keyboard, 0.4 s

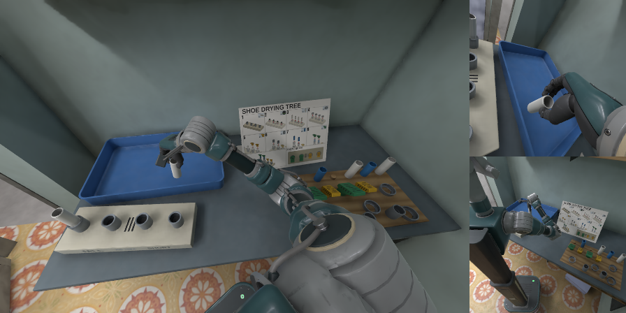R -212 451 377, -16 99 5, -79 -16 59, 25, tips 15 25 124, 24 64 125, 6 66 125, -10 43 56, -22 42 51. Base. Head -37 48. Camera 1476, 0 75 67, 100 0 0

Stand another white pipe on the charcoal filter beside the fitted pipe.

> a83 r7 s48 k2 l5 x15
